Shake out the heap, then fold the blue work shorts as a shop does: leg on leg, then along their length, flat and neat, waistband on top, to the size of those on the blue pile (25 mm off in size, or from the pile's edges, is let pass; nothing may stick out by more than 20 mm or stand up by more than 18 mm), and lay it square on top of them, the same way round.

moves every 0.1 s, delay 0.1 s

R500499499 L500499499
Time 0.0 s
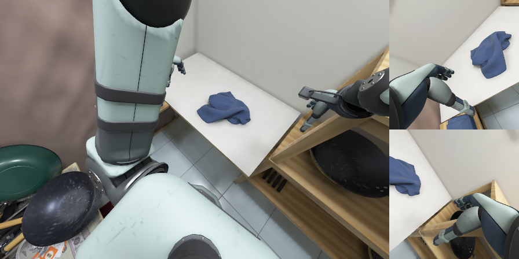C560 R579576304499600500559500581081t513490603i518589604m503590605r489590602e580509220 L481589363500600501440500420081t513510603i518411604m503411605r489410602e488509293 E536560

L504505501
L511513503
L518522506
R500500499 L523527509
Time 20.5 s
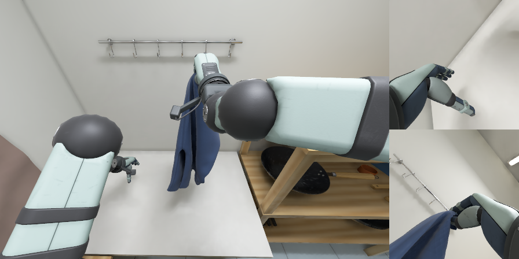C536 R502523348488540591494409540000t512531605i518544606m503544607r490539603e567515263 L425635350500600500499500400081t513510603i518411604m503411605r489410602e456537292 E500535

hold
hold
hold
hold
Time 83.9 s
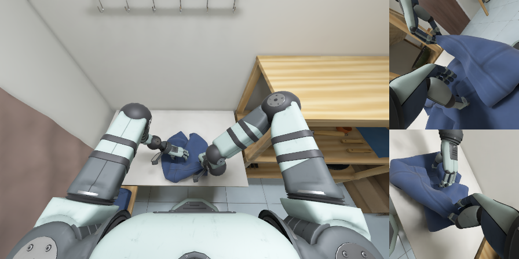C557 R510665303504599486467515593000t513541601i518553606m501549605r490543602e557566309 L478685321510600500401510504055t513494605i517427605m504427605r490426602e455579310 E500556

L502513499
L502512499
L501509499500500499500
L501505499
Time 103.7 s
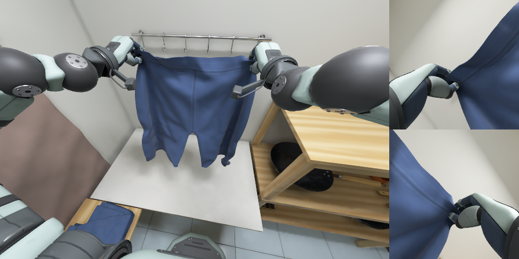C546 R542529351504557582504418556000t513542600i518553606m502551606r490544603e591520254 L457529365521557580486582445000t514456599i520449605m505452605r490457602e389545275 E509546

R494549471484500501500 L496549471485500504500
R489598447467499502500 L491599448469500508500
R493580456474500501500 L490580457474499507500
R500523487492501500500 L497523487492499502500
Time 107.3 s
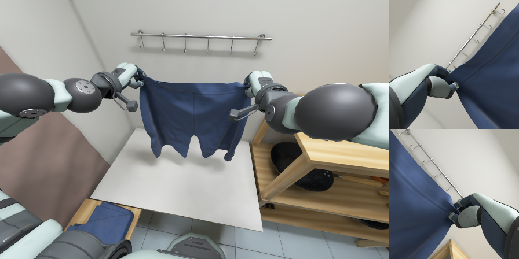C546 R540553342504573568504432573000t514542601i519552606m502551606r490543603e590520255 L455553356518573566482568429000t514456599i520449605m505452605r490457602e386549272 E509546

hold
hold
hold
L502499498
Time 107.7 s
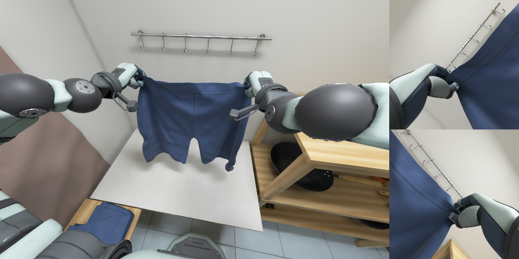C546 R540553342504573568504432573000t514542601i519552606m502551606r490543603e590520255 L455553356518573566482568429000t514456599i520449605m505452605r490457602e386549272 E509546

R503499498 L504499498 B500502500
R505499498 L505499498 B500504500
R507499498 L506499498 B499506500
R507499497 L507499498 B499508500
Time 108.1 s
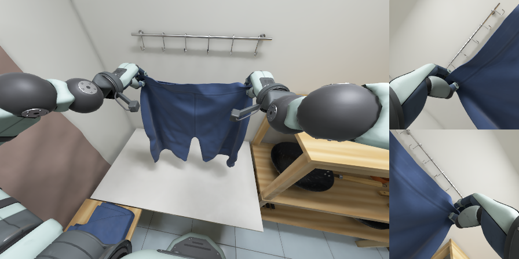C546 R542553342504573568505432573000t514542601i519552606m502551606r490543603e592521254 L457553356518573566482568429000t514456599i520449605m505452605r490457602e386548273 E509546

R509499497e511507499 L509499497 B499510500
R511499497e512508499 L511499497 B500511500
R512500498e513509497 L512499498 B499512500
R514500498 L514499498 B499513500
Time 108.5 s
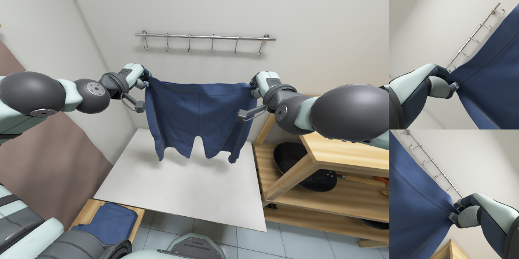C546 R546553342504573568504432573000t514542601i519552606m502551606r490543603e596523254 L461554356518573566482568429000t514456599i520449605m505452605r490457602e389546274 E509546

R515500497 L515498497 B499514500
R516498496 L515498496e511491510 B499515500
R517499496 L516499496 B499516500
R516499497 L516500497 B498517500
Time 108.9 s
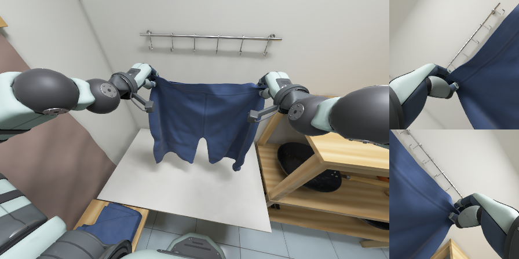C546 R553553341504573568505432573000t514542601i519552606m502551606r490543603e602528250 L468553355518573566482568429000t514456599i520449605m505452605r490457602e393541278 E509546

R516499497 L516499497 B499517500
R517499497 L516499497 B499517500
R517499497 L517498497 B499517500
R518500498 L517499498 B498517500
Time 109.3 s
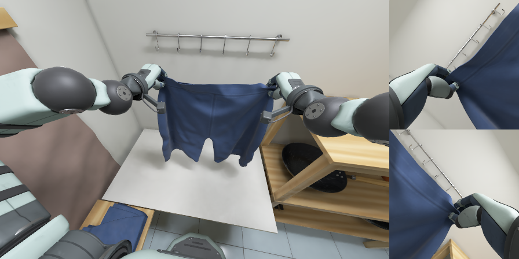C546 R560554340504573568504432573000t514542601i519552606m502551606r490543603e608532246 L475553354518573566482568429000t514456599i520449605m505452605r490457602e399536281 E509546

R516499497 L516499497 B498516500
R515499496 L515499496 B499515500
R514498496 L514499497 B499515500
R514499498 L513499498 B499514500
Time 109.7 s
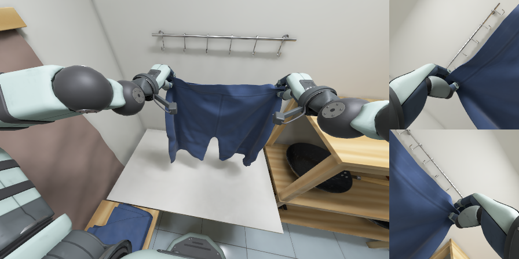C546 R566553340504573568504431573000t514542601i519552606m502551606r490543603e613537243 L481553354518573566482568429000t514456599i520449605m505452605r490457602e405531283 E509546

R512499498 L512500498 B499513500
R510499498 L510499497 B499511500
R510499497 L509499497 B499509500
R508499497 L507499498 B500508500
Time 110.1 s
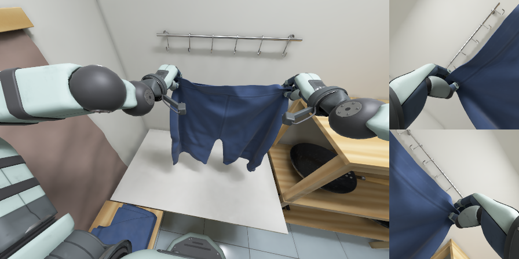C546 R571554339504573568504432573000t514542601i519552606m502551606r490543603e616541240 L486553353518573566482568429000t514456599i520449605m505452605r490457602e410528284 E509546

R507499497 L507499498 B500506500
R505499499 L504499499 B500505500
L502499499
hold
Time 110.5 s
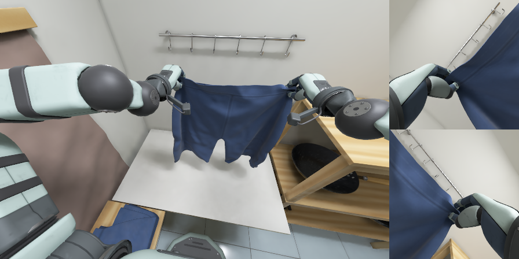C546 R573554339504573568504431573000t514542601i519552606m502551606r490543603e616542239 L488553353518573566482568429000t514456599i520449605m505452605r490457602e412527285 E509546

hold
hold
hold
hold
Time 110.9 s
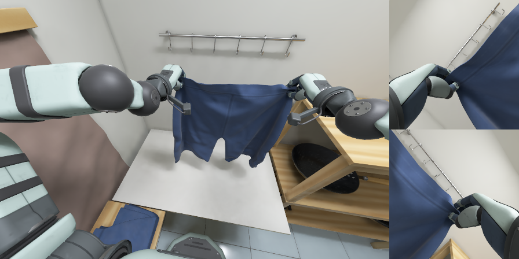C546 R573554339504573568505431573000t514542601i519552606m502551606r490543603e616542239 L488553353518573566481568429000t514456599i520449605m505452605r490457602e412527285 E509546

hold
hold
hold
hold
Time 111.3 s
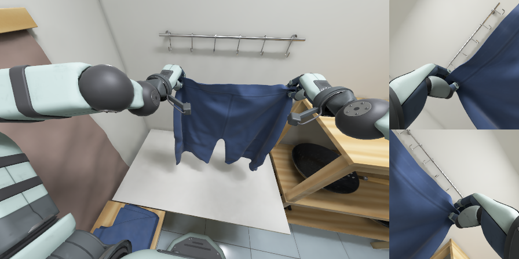C546 R573554339504573568504431573000t514542601i519552606m502551606r490543603e616542239 L488553353518573566482568429000t514456599i520449605m505452605r490457602e412527285 E509546

hold
hold
hold
hold
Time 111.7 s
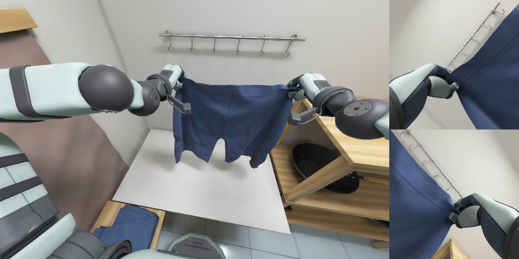C546 R573554339504573568504431573000t514542601i519552606m502551606r490543603e616542239 L488553353518573566482568429000t514456599i520449605m505452605r490457602e412527285 E509546

hold
hold
hold
hold
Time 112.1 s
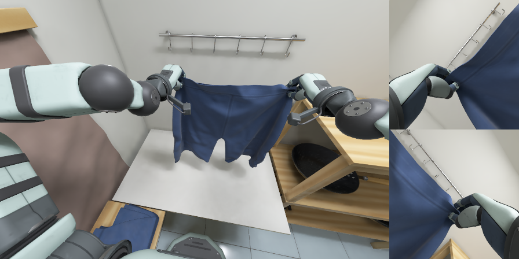C546 R573554339504573568504431573000t514542601i519552606m502551606r490543603e616542239 L488553353518573566482568429000t514456599i520449605m505452605r490457602e412527285 E509546

hold
hold
hold
hold
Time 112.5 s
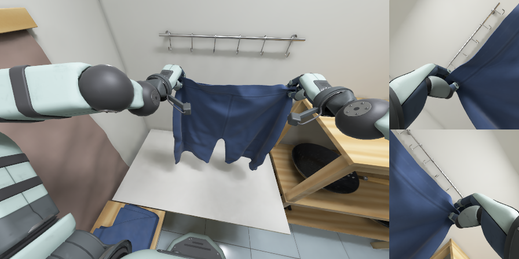C546 R573554339504573568504431573000t514542601i519552606m502551606r490543603e616542239 L488553353518573566482568429000t514456599i520449605m505452605r490457602e412527285 E509546

hold
hold
hold
hold
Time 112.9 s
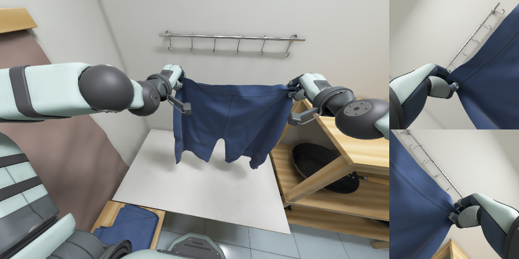C546 R573554339504573568504431573000t514542601i519552606m502551606r490543603e616542239 L488553353518573566482568429000t514456599i520449605m505452605r490457602e412527285 E509546

hold
hold
hold
hold
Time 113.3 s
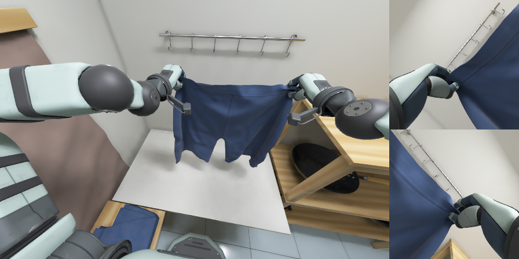C546 R573554339504573568504431573000t514542601i519552606m502551606r490543603e616542239 L488553353518573566482568429000t514456599i520449605m505452605r490457602e412527285 E509546

hold
hold
hold
hold
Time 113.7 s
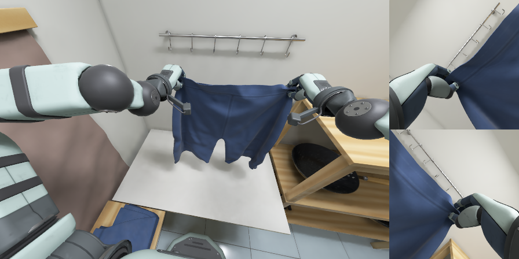C546 R573554339504573568504431573000t514542601i519552606m502551606r490543603e616542239 L488553353518573566482568429000t514456599i520449605m505452605r490457602e412527285 E509546

hold
hold
hold
hold
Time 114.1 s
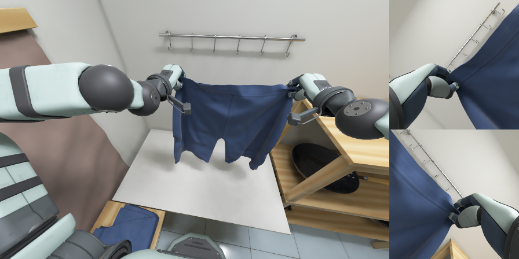C546 R573554339504573568504431573000t514542601i519552606m502551606r490543603e616542239 L488553353518573566482568429000t514456599i520449605m505452605r490457602e412527285 E509546

hold
hold
hold
R497500508501500500500 L498500508502500500500
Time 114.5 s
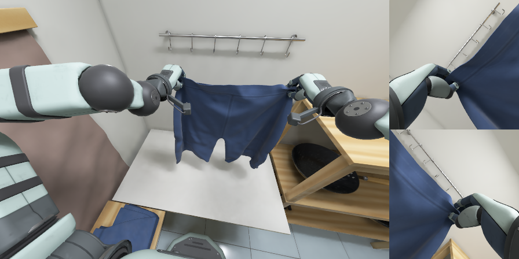C546 R573554339504573568504431573000t514542601i519552606m502551606r490543603e616542239 L488553353518573566482568429000t514456599i520449605m505452605r490457602e412527285 E509546

R495501518503500500500 L496501517503500499500
R495503524503500499500 L495503523503500499500
R495502525503500499500 L495503525503501499500
R496502526504500500500 L495502526504501499500
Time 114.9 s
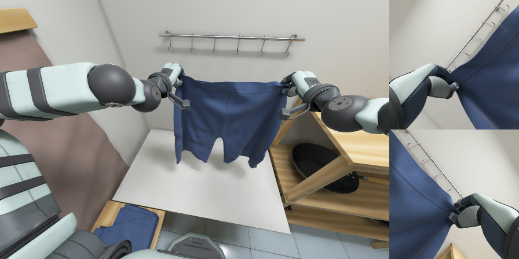C546 R571555349504570571504429570000t514542601i519552606m502551606r490543603e614541245 L487555362518570569482571432000t514456599i520449605m505452605r490457602e410532288 E509546

R497502526504500500500 L497501526504500499500
R498502527504500500500 L498502527504500499500
R499502528504500500500 L499503528504500499500
R499503529504500499500 L498502529504500499500
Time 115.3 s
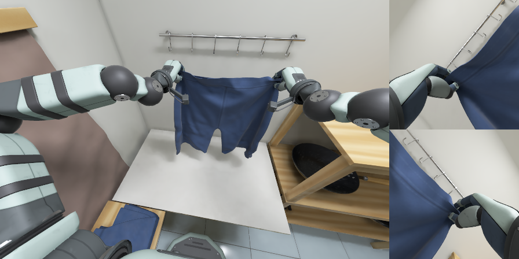C546 R570555359504567574504426567000t514542601i519552606m502551606r490543603e612541251 L486556373519567572482574436000t514456599i520449605m505452605r490457602e410536291 E509546

R498503529504500499500 L499502529503500499500
R498502528504500500500 L498502528503500498500
R498502527504500500500 L499502527504500498500e506513513
R498502527504500500500 L499502527504500499500
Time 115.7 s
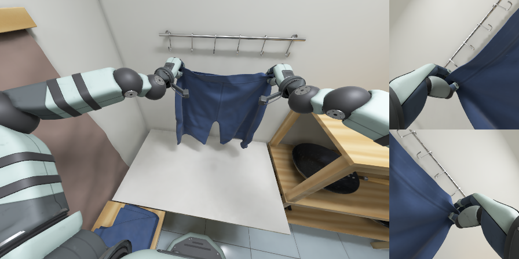C546 R570557373505563578504422563000t514542601i519553606m502551606r490543603e607542261 L485557387520563575484578439000t514456599i520449605m505452605r490457602e412541296 E509546

R498503528504500500500e488508524 L498502528504500499500
R498503529504500500500e487509524 L498502529504501499500
R498503528504500499500m502485492 L499503528504501499500
R499503524504500499500 L499504524504500499500
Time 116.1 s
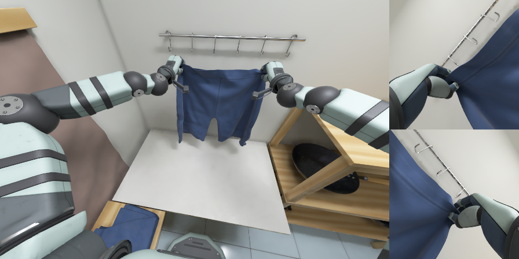C546 R569559386505559581503419559000t514542601i519553606m503551606r490543603e602545270 L485559400521559578484581444000t514456599i520449605m505452605r490457602e416544301 E509546

R500504520504500500500 L500504520504500498500
R500504518504500500500 L500504519504500498500
R499505516504500500500 L500506516503500499500
R499513504501500500500 L498513505501500500500
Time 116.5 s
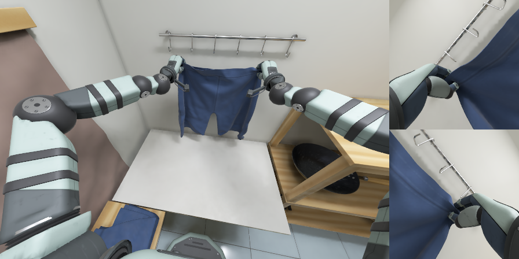C546 R569561395505555584503416554000t515542601i520553607m505551606r490543603e597548276 L485561409522554581486584447000t514456599i520449605m505452605r490457602e421548304 E509546

R499522491498500500500 L498521491498500500500
R498524483497500500500 L497525483497500500500
R497524481497500500500 L497525481497500501500
R497525480496500501500e509509496 L496525481496500501500e491508499
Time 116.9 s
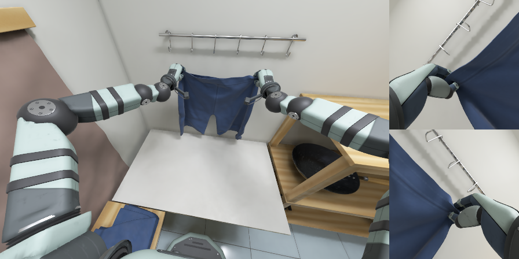C546 R569570391505557582503418557000t515542601i520553607m505551606r490543603e599549275 L484570405522557579485582445000t514456599i520449605m505452605r490457602e419549304 E509546

R497526480495500501500 L497526480495500501500e490508498
R497526479495500500500 L497526479495500502500e490507497
R497525478495500500500 L496525478495500502500e491505497
R497525478494500500500 L496524478495500501500e491505497
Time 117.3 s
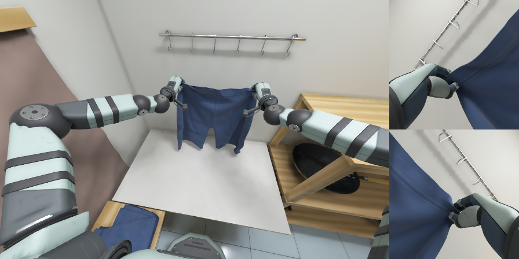C546 R567582382505563577504422563000t515542601i520553607m505551606r490543603e605552271 L483582396520563575483577439000t514456599i520449605m505452605r490457602e413552302 E509546

R496525478494500500500 L496524478494500501500e492506498
R496526478494500501500 L496525478494500502500
R497526478495500501500 L496525478495500502500
R497526478495500500500 L497526478495500501500
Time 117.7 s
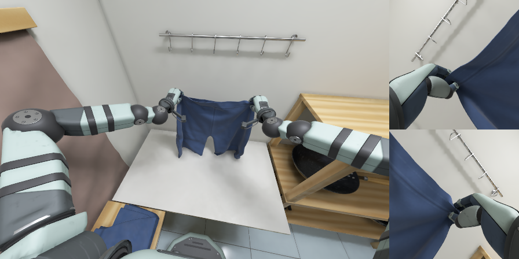C546 R566594374504569572504428569000t515542601i520553607m505551606r490543603e608554269 L481593388519569570482572433000t514456599i520449605m505452605r490457602e409554301 E509546

R497525478494500500500 L497526479494500501500
R496525479494500500500 L497525479494500501500
R497525479494500500500 L496525479495500502500
R497526478495500501500 L496526478495500502500
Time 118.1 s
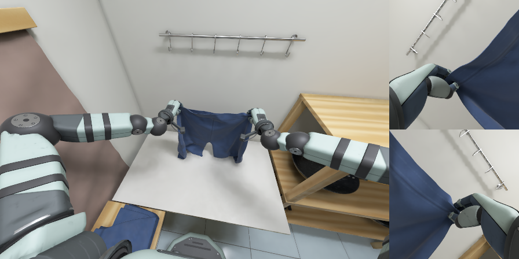C546 R564605365504575566504434575000t515542601i520553607m505551606r490543603e610556268 L480605379517575564480566428000t514456599i520449605m505452605r490457602e406557300 E509546

R497526478495500501500e505511498 L496525478495500501500
R497526478494500500500 L497526479494500501500
R497525479494500500500 L497526479494500502500
R496525479494500500500 L496526479495500502500e497510501
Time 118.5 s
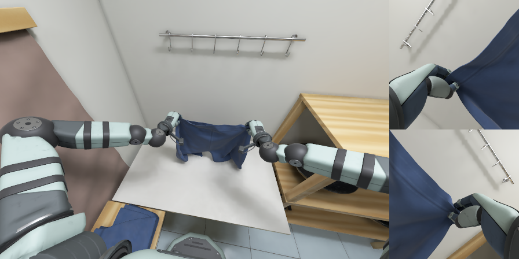C546 R563616357504580560505440580000t515542601i520553607m505551606r490543603e611560267 L479616371516580558479560423000t514456599i520449605m505452605r490457602e405559300 E509546

R496526479494500500500 L496525479495500501500e496511500
R496526478494500500500 L496525479494500501500e498510501
R497524479495500500500 L497524480495500501500e498509501
R499514487 L498515486497500501500
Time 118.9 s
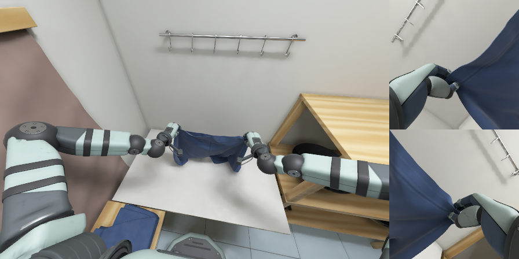C546 R562627348504585553505447584000t515542601i520553607m505551606r490543603e612563267 L477627362514584552478553418000t514456599i520449605m505452605r490457602e403563300 E509546

R500506494499500501500 L499506494
hold
hold
hold
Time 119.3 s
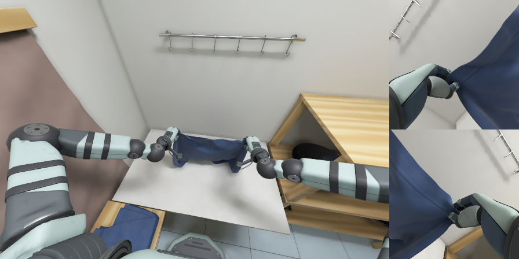C546 R561629347503585552505448585000t515542601i520553607m505551606r490543603e613564267 L477629361514585551478553418000t514456599i520449605m505452605r490457602e403564300 E509546

hold
R499498499 L499498499
hold
hold
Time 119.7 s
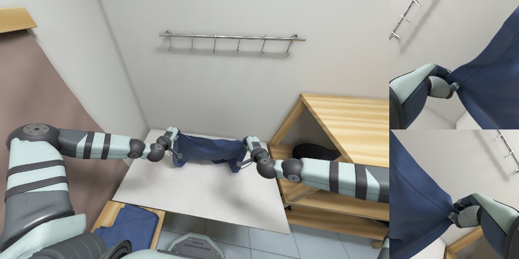C546 R561628347503585552505448585000t515542601i520553607m505551606r490543603e612564267 L477628361514585551478553418000t514456599i520449605m505452605r490457602e403564300 E509546

L499499499
hold
hold
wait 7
R499506488498500499500 L498506488498500501500
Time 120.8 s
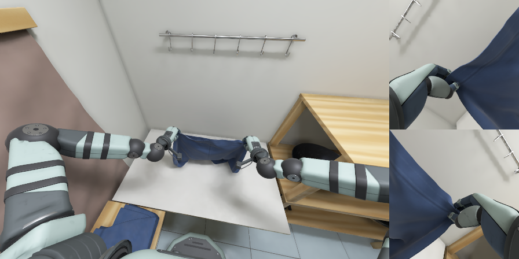C546 R561628347503585552505448585000t515542601i520553607m505551606r490543603e612564267 L477628361514585551478553418000t514456599i520449605m505452605r490457602e403564300 E509546

R498512478496500499500 L497512477496499501500
R497514472495501500500 L497514472495499501500
R497514472495501501500 L497514472495500501500
R497514472495500500500e504508496 L496514472495500501500
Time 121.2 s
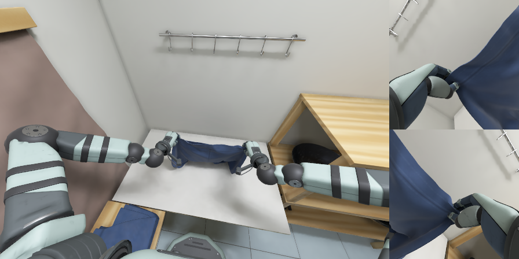C546 R560633339504588548506452588000t515542601i520553607m505551606r490543603e614565265 L476633353512588546478548415000t514456599i520449605m505452605r490457602e402565299 E509546

R497515472495500500500e505510495 L496514473496500501500
R497515472496500500500 L496515473496500502500
R497515472496500500500 L496515473495500502500
R497514472495500500500 L496514472495500501500
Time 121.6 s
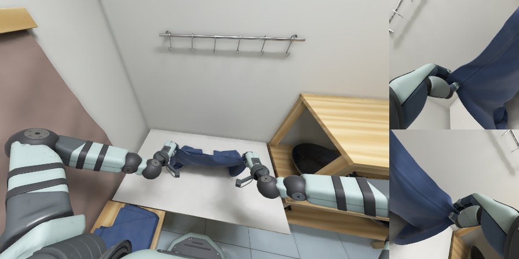C546 R559639328503591542506458591000t515542601i520553607m505551606r490543603e615568264 L474639342510591540477542412000t514456599i520449605m505452605r490457602e400568299 E509546

R497514473495500501500e501511500 L497514473496500501500
R497512478497500501500 L497512477497500501500
R498510482497499500500 L498509482497500500500
R498507484498499500500 L499507485498500500500
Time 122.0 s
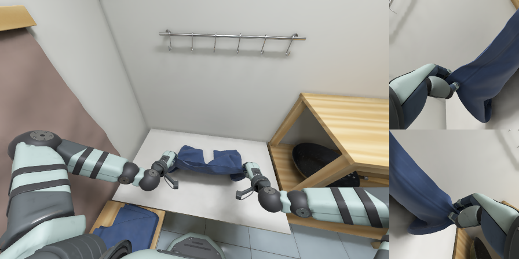C546 R558644318503593536506464593000t515542601i520553607m505551606r490543603e616570263 L473643332509593535476536410000t514456599i520449605m505452605r490457602e400569299 E509546

R498508485498500500500e496538508 L499508486498501500500e519523516
R498508486499500500500e493548511 L499508488e529533523
R501510487498500500500e490548512 L496509490498500500500
R503512489 L497512489498500499500
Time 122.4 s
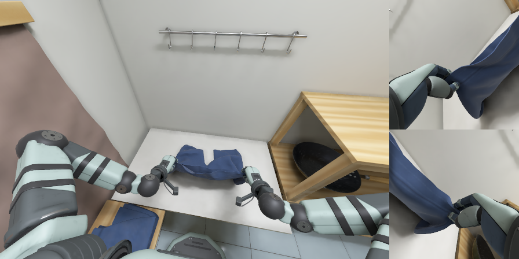C546 R556645314502594534505466594000t515542601i520553607m505551606r490543603e615582266 L475645327510594532475534409000t514456599i520449605m505452605r490457602e405574303 E509546

R501510490499500500500e494535497 L495510491499499500500e493584484
R498509490e496539487 L496509491e480596459
R497511486499500500500e497541475 L488511490501497502500e479586445
R498514485499501499500e498536468 L486517488501497503500e486567446
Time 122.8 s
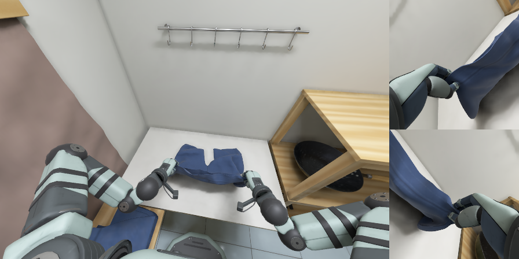C546 R556649309501595532505468595000t515542601i520553607m505551606r490543603e614597260 L475647323511595529475531408000t514456599i520449605m505452605r490457602e402598296 E509546

R498518483e498534469 L488526483e491557450
R498520482498500500500e498531471 L492527481499499503500e494542458
R498520481498500500500e498525474 L497523481498500501500e497527470
R497520481498500500500e497519479 L499521482498500500500e499518478
